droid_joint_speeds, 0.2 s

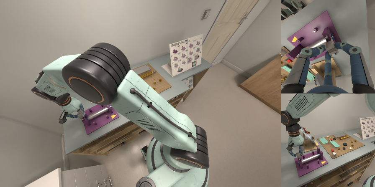R joints -43 39 82 -4 56 11, 416 396 132, -1 -1 -100, 82 57 -2, 21, tips 0 -14 147, 25 14 148, -12 7 147. Torso joints 309. Base. Camera 33 176 691, 50 -27 -82, -47 -88 0

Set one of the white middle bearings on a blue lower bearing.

[0.00, 0.02, 0.02, 0.00, -0.04, 0.00, 0.96, 0.000, 0.000, 0.000, 0.000, 0.000, 0.000, 0.000, 0.000, 0.000, 0.000, 0.000, 0.000, 0.00]
